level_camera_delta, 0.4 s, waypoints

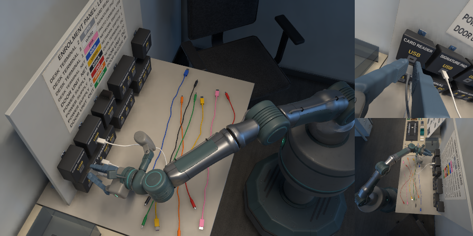R -276 1066 539, -85 35 39, 36 -14 92, 14. Base. Camera 1254, -1 82 57, 100 1 0

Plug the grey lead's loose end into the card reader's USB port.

R495499504500500501486 B500500500
